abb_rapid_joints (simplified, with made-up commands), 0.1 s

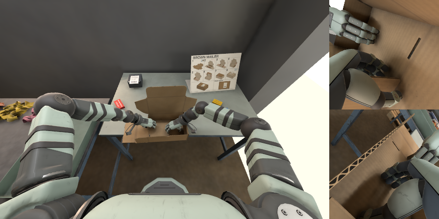R joints 72 32 88 83 51 -13 -136, 462 -59 794, 1 1 -100, -10 100 1, 62, tips 14 1 104, 18 76 105, 4 75 105, -11 77 102. L joints 102 27 30 94 -5 -11 -115, 493 105 796, 25 -1 -97, 2 100 0, 36, tips 13 -18 104, 17 -69 105, 3 -63 105, -11 -64 102. Torso joints 738. Base. Head 0 52. Camera 124 0 1465, 62 0 -79, 0 -100 0
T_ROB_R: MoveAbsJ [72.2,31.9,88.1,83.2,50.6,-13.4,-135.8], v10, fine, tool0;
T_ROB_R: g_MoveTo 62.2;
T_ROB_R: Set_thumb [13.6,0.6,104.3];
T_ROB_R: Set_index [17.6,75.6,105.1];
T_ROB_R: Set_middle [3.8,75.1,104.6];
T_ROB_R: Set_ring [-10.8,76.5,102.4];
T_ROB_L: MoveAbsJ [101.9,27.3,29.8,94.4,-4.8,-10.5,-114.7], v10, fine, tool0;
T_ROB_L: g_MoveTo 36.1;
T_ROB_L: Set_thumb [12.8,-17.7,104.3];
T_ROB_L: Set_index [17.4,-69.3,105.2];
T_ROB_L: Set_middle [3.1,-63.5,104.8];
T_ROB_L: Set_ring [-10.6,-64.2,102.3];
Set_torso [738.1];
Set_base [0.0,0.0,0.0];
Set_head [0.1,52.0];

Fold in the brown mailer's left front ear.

T_ROB_R: MoveAbsJ [71.1,31.2,87.2,81.2,50.0,-13.7,-136.9], v100, fine, tool0;
T_ROB_R: g_MoveTo 47.2;
T_ROB_R: Set_thumb [13.2,7.3,104.4];
T_ROB_R: Set_index [17.3,73.3,105.2];
T_ROB_R: Set_middle [3.4,74.8,104.9];
T_ROB_R: Set_ring [-10.7,76.7,102.3];
T_ROB_L: MoveAbsJ [102.3,27.8,29.3,94.8,-6.0,-11.0,-117.2], v30, fine, tool0;
T_ROB_L: g_MoveTo 31.6;
T_ROB_L: Set_thumb [12.8,-14.7,104.3];
T_ROB_L: Set_index [17.4,-63.7,105.6];
T_ROB_L: Set_middle [3.1,-64.5,104.8];
Set_torso [736.9];
Set_base [0.1,-0.1,0.0];
